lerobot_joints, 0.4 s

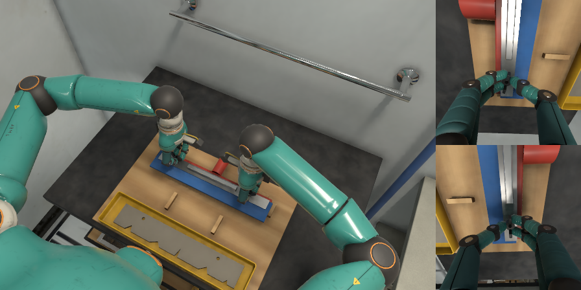R joints 92 50 -61 105 86 -97 73, 467 -100 72, 0 0 -100, 100 2 0, 6, tips 0 -11 145, 12 11 147, -12 11 147. L joints 94 54 -64 107 -92 94 -106, 465 118 73, -1 1 -100, -100 -2 1, 5, tips 0 11 145, 12 -9 147, -12 -14 147. Torso joints 431. Base. Camera 81 -226 916, 47 26 -84, 48 -87 0
{"right_j1.pos": 91.9, "right_j2.pos": 49.9, "right_j3.pos": -60.7, "right_j4.pos": 105.4, "right_j5.pos": 85.5, "right_j6.pos": -97.2, "right_j7.pos": 72.7, "right_grip.pos": 4, "right_thumb_x.pos": 0.0, "right_thumb_y.pos": -11.4, "right_thumb_z.pos": 145.1, "right_index_x.pos": 11.5, "right_index_y.pos": 11.3, "right_index_z.pos": 146.7, "right_middle_x.pos": -11.5, "right_middle_y.pos": 11.2, "right_middle_z.pos": 146.5, "left_j1.pos": 93.9, "left_j2.pos": 54.0, "left_j3.pos": -64.2, "left_j4.pos": 107.0, "left_j5.pos": -92.1, "left_j6.pos": 94.4, "left_j7.pos": -105.7, "left_grip.pos": 4, "left_thumb_x.pos": 0.0, "left_thumb_y.pos": 10.8, "left_thumb_z.pos": 145.3, "left_index_x.pos": 11.5, "left_index_y.pos": -9.0, "left_index_z.pos": 146.6, "left_middle_x.pos": -11.5, "left_middle_y.pos": -13.7, "left_middle_z.pos": 146.7, "t1.pos": 431.1, "forward.pos": 0.0, "left.pos": 0.0, "turn_left.pos": 0.0}

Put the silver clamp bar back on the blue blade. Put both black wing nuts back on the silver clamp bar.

{"right_j1.pos": 91.4, "right_j2.pos": 49.7, "right_j3.pos": -61.0, "right_j4.pos": 105.3, "right_j5.pos": 84.8, "right_j6.pos": -96.7, "right_j7.pos": 72.6, "right_grip.pos": 0, "right_thumb_x.pos": 0.0, "right_thumb_y.pos": 2.1, "right_thumb_z.pos": 139.0, "right_index_x.pos": 11.5, "right_index_y.pos": 0.9, "right_index_z.pos": 142.0, "right_middle_x.pos": -11.5, "right_middle_y.pos": 0.9, "right_middle_z.pos": 142.3, "left_j1.pos": 93.3, "left_j2.pos": 53.8, "left_j3.pos": -64.5, "left_j4.pos": 107.1, "left_j5.pos": -92.8, "left_j6.pos": 93.8, "left_j7.pos": -105.8, "left_grip.pos": 0, "left_thumb_x.pos": 0.0, "left_thumb_y.pos": 2.4, "left_thumb_z.pos": 142.0, "left_index_x.pos": 11.5, "left_index_y.pos": -2.9, "left_index_z.pos": 144.3, "left_middle_x.pos": -11.5, "left_middle_y.pos": -5.7, "left_middle_z.pos": 144.2, "t1.pos": 431.1, "forward.pos": 0.0, "left.pos": 0.0, "turn_left.pos": 0.0}
